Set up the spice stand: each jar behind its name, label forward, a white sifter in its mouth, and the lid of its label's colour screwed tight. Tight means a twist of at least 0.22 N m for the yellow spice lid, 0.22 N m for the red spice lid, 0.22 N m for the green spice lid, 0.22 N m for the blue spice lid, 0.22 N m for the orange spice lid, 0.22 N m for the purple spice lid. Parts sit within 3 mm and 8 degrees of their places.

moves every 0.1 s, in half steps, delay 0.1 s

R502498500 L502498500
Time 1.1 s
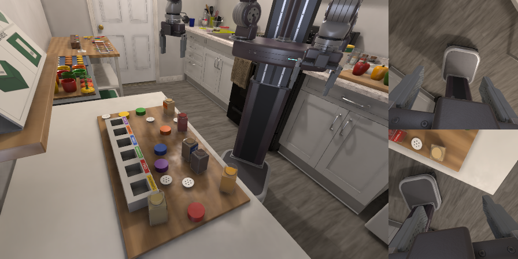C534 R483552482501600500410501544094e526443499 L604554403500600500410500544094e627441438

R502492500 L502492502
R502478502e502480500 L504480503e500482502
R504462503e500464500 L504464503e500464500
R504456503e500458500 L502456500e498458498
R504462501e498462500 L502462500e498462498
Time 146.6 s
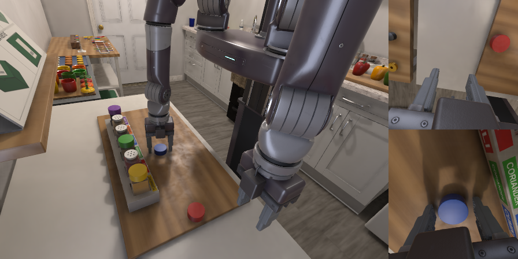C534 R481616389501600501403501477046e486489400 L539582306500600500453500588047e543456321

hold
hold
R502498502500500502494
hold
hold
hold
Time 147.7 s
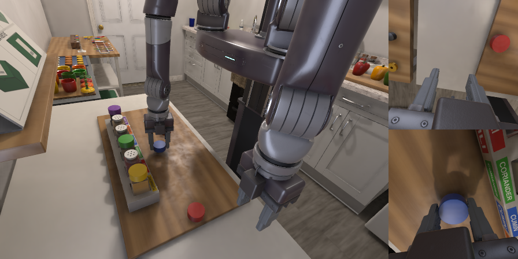C534 R479607389500600500406500467046e485479402 L539582306500600500453500588047e543456321

R453400501502422498500
R447414501502412500500
R447438501500410500500
R446462498500408500500
R446486498500410502500
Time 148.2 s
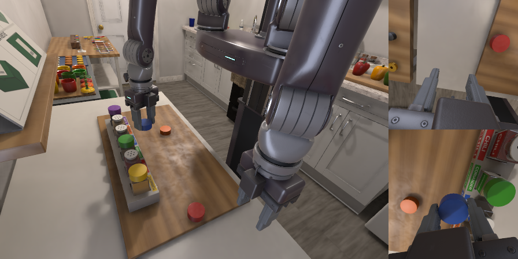C534 R466586388501600500454501411046e480464410 L539582306500600500453500588047e543456321

R447496501500410502500
R449498501500410500500
R452498499500414500500
R458498500500422502500
R471498502500446502500
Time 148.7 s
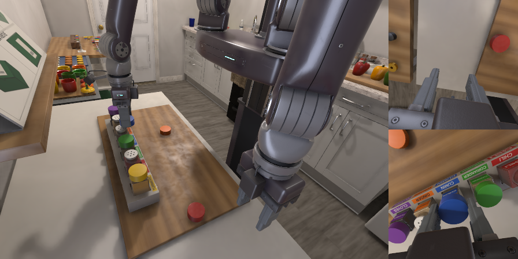C534 R450585387501600501542500409046e473467412 L538582306500600500453500588047e543456321

R486498502500472502500
R494498501498488500500
hold
R499498504500500500500
hold
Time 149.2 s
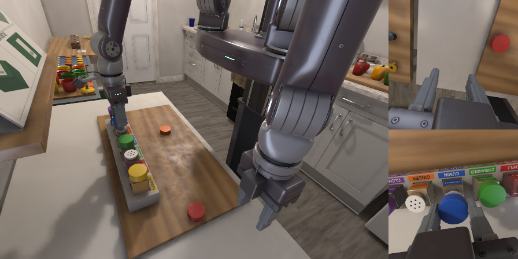C534 R448585387501600500554500416046e472467413 L539582306500600500453500588047e543456321

R502498502
R502502502
R504512501
R504524501
R504530501
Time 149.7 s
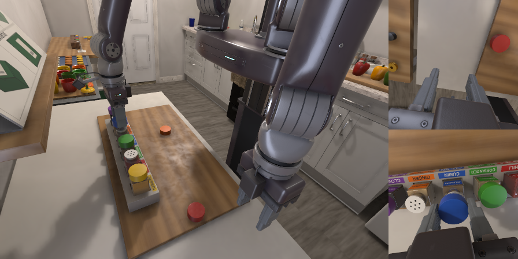C534 R449588387501600501553500415046e472470412 L539582306500600500453500588047e543456321

R502530502
R502520502
R502508502
R502504502
hold
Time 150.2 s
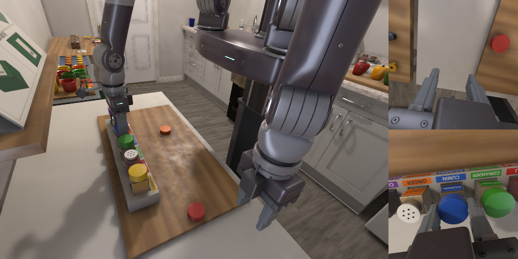C534 R449593387500600501553500415046e471474411 L539582306500600500453500588047e543456321

hold
R502502502500530500500
R502502502500564500500
R502502502498592500500
R502502502498610502500
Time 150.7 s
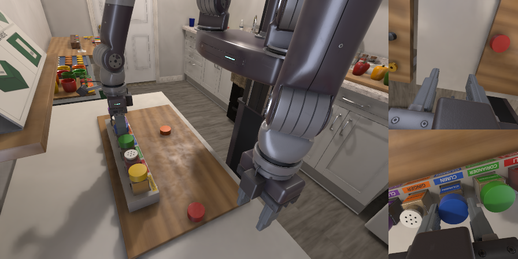C534 R449593386501600500514500401046e471474411 L539582306500600500453500588047e543456321

R502502502500616500500
R502502502500618500500
R502502502500618500500
R502502502500618500500
R502502502498618500500
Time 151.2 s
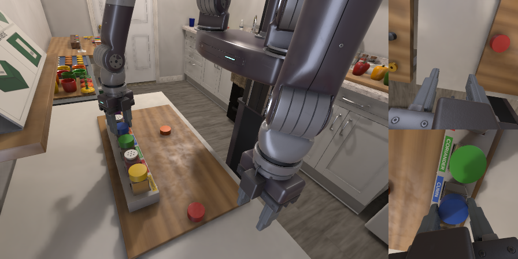C534 R449593386500600501425501434046e471474411 L539582306500600500453500588047e543456321

R502502502498618500500
R502502502500620500500
R502502502500620500500
R502502502500620500500
R502502502498618500500
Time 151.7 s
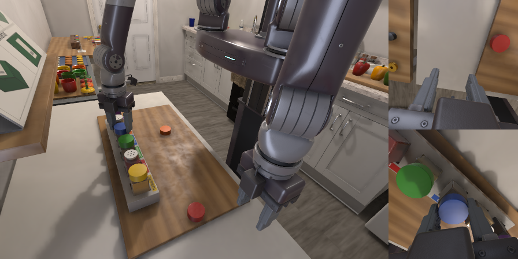C534 R449593386500600501407500538046e471474411 L539582306500600500453500588047e543456321

R501502504498618500500
R501502504500620500500
R502502502500620500500
R502502502500618500500
R501502504498618500500
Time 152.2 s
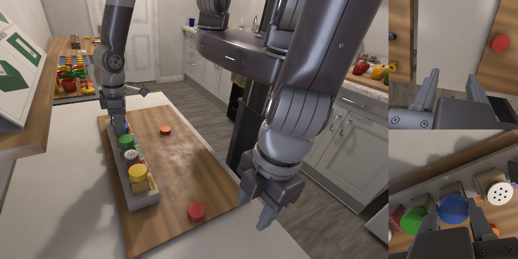C534 R449593386500600501493499600046e471474411 L539582306500600500453500588047e543456321

R501502504498620500500
R502502502500618500500
R502502502500618500500
R501502504500620500500
R501502504500618500500
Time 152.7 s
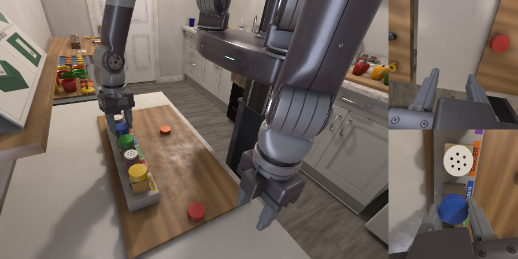C534 R449593387501600501586499551046e471474411 L539582306500600500453500588047e543456321

R501502504500620500500
R501502504500616500500
R501502504500590500500
R501502504500562500511
R501502504500534500500
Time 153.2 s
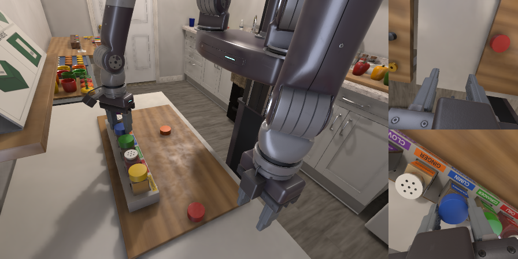C534 R449594387501600500589500454057e471475411 L539582306500600500453500588047e543456321

hold
hold
R502498502500492500500
R502496502500454500500
R502496502500412500500
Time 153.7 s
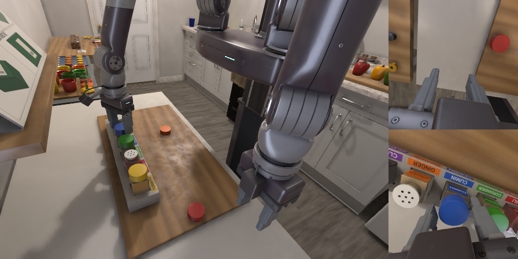C534 R449594387501600501590500456057e471475411 L539582306500600500453500588047e543456321

R502498502500390500500
R500498502500384500500
R500498502498382500500
R502498502498382500500
R501498504500382500500
